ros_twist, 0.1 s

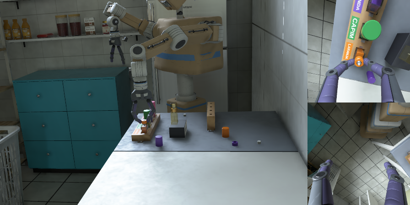R 308 -269 271, 0 0 -100, 0 100 0, 126, tips 0 -74 146, 0 74 147. L 531 329 86, 0 0 -100, -89 45 1, 18, tips 0 18 146, 0 -16 146. Base. Camera 1321 1584 581, -54 -80 -27, -81 58 -7

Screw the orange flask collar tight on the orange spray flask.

right_twist: {linear: {x: 0.000, y: 0.000, z: 0.000}, angular: {x: 0.00, y: 0.00, z: 0.00}}
right_gripper: {position: 0.126}
right_thumb: {thumb_x: 0.000, thumb_y: 0.000, thumb_z: 0.000}
right_index: {index_x: 0.000, index_y: 0.000, index_z: 0.000}
left_twist: {linear: {x: 0.000, y: 0.000, z: 0.000}, angular: {x: -0.02, y: -0.03, z: -2.07}}
left_gripper: {position: 0.003}
left_thumb: {thumb_x: 0.000, thumb_y: 0.000, thumb_z: 0.000}
left_index: {index_x: 0.000, index_y: 0.000, index_z: 0.000}
cmd_vel: {linear: {x: 0.000, y: 0.000}, angular: {z: 0.00}}
